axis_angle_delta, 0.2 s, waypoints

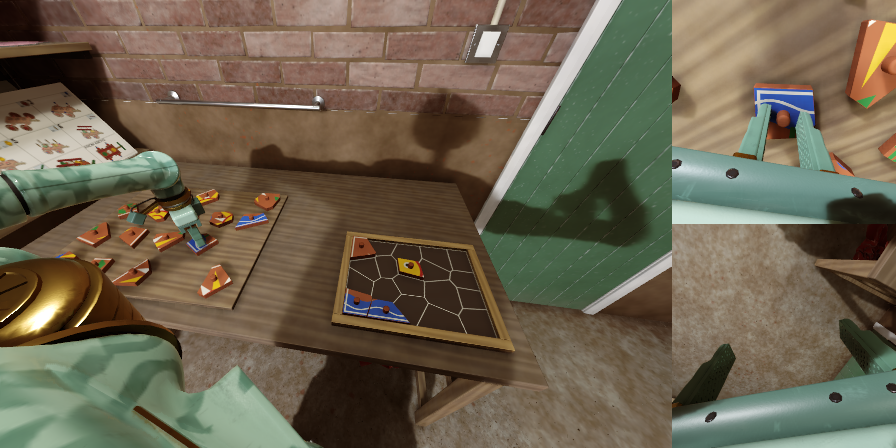R 402 -364 1000, 1 1 -100, 42 91 1, 110. L 292 622 840, 1 0 -100, 22 97 0, 28. Base. Head 37 42. Camera 172 50 1289, 59 45 -67, 60 -80 0

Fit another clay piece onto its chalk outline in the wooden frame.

right position: 0.0 0.0 0.0
left position: 0.0 0.0 0.0; gripper: 0.0
base: 0.0 0.0 0.0
